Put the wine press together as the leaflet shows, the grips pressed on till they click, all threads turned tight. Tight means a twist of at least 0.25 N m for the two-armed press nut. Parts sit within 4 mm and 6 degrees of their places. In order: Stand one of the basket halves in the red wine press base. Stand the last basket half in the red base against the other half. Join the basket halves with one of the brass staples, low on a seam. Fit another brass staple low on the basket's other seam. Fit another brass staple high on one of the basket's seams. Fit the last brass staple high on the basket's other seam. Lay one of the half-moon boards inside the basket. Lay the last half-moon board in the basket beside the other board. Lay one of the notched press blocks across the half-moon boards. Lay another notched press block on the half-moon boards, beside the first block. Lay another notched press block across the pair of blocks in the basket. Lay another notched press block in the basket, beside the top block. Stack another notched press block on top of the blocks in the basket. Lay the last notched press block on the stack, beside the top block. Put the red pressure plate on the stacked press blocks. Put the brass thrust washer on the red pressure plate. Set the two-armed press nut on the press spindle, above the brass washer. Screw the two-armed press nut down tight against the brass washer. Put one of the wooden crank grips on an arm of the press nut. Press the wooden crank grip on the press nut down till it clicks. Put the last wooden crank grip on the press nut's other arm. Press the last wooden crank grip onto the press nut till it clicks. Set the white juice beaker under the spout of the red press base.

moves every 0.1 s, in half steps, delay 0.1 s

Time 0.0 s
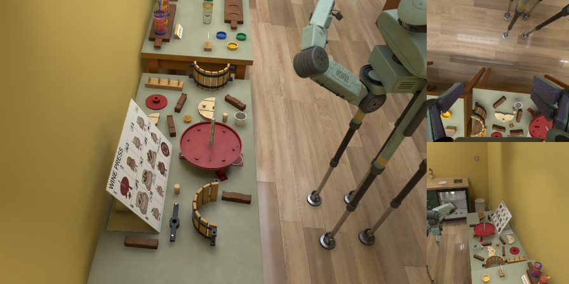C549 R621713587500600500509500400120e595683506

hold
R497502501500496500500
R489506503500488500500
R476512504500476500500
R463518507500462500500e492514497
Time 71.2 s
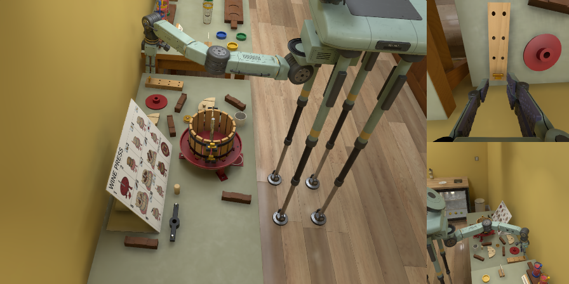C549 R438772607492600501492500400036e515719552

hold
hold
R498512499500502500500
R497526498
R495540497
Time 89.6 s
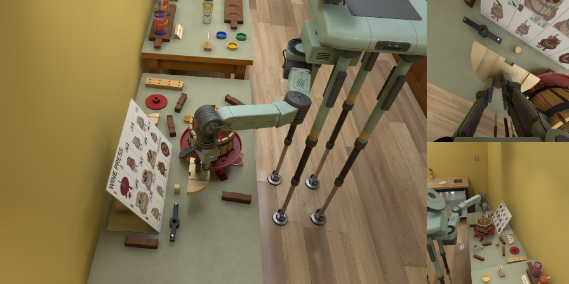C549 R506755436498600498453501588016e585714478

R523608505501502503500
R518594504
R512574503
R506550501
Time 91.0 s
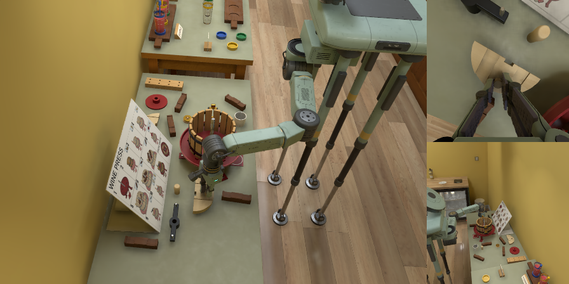C549 R511786437496600499453499589016e596729475

R500512500
R500510500
R500508500
R500506500
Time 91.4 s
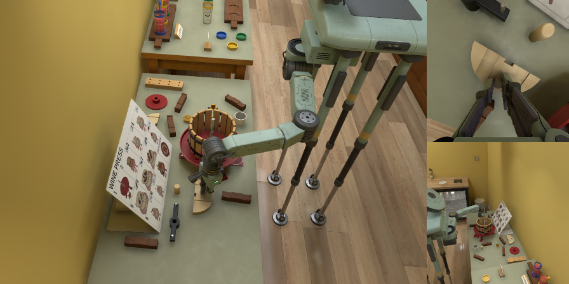C549 R511788437496600499453499589016e596730475

R502506501
R502500501
hold
R500498500
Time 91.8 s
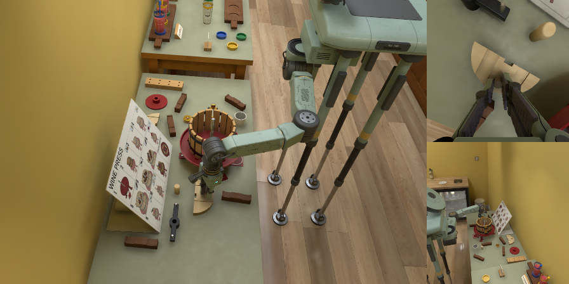C549 R511788437496600498454500589016e596731475

hold
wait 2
R500498500499500502520
hold
R503500499
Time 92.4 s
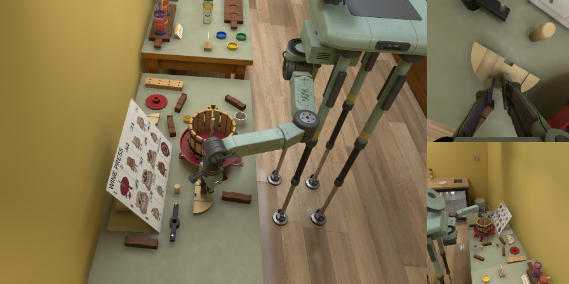C549 R511788437496600498453499589018e596731475

hold
hold
hold
R499494502
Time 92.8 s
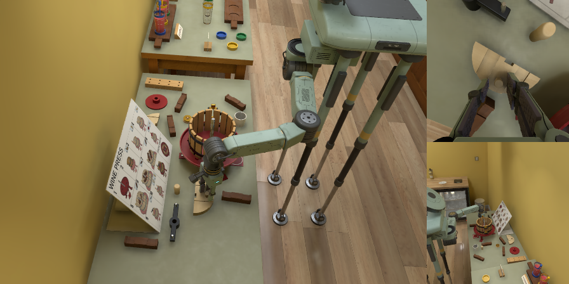C549 R512788437495600498453499589036e597731475

R500480500
R500462500
R502444501
R502438501501504498500
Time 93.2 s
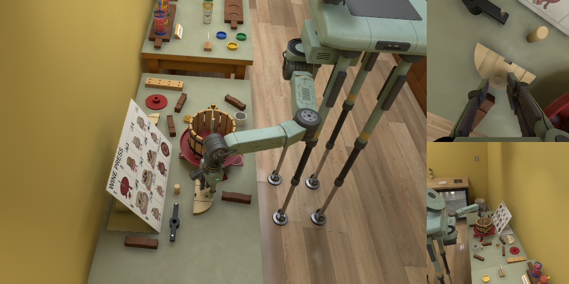C549 R512782437495600498454499589036e597729475

R502446501502514497500
R498462499500524496500
R495480497501534494500
R494496499501530494500
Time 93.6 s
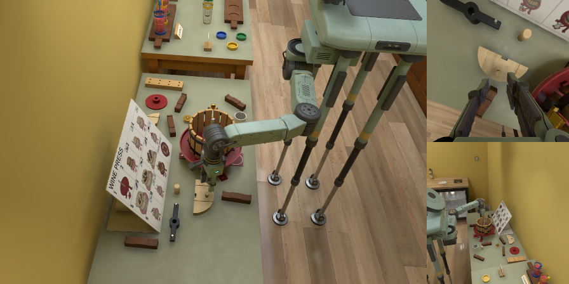C549 R512772437498600499465500594036e595723476

R496502500499516497500
hold
hold
hold
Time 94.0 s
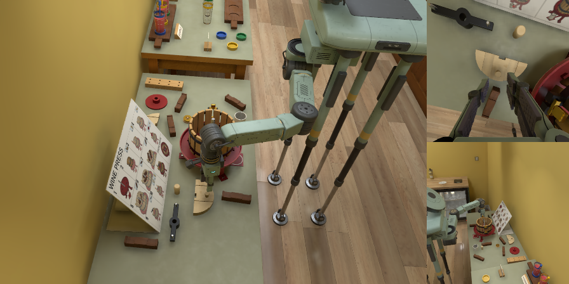C549 R511772437500600499476500597036e592722476

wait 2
R500512500
R500526500
R502544501503502499500
R501552503
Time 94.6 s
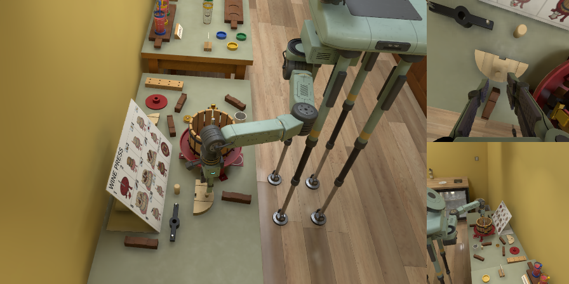C549 R511775437500600499476500597036e592723476

R499552502
R500544500
R500532500
R500522500
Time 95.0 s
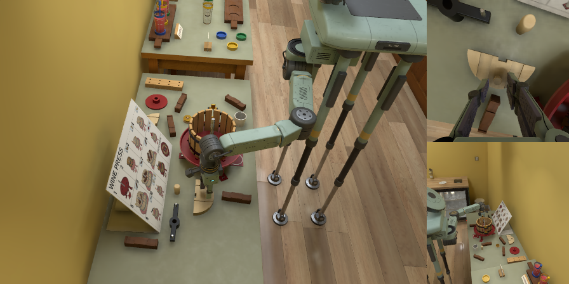C549 R511785437500600501477499597036e593728475

R500512500
hold
hold
R500500500500500500464
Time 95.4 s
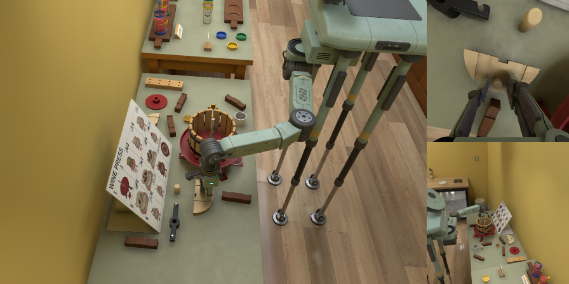C549 R511789437500600501477499597036e593730475

hold
hold
hold
hold
